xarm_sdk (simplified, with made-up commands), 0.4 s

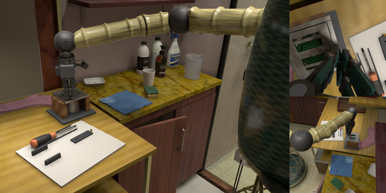R 893 7 122, -1 -2 -100, -70 71 -1, 7. Base. Camera 62 724 635, 48 -76 -43, -83 -56 6
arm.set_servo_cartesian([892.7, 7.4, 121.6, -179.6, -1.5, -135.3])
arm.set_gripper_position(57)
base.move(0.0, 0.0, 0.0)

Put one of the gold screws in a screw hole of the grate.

arm.set_servo_cartesian([888.3, 18.5, 121.2, -179.7, -1.4, -182.3])
arm.set_gripper_position(0)
base.move(0.1, 0.0, 0.0)
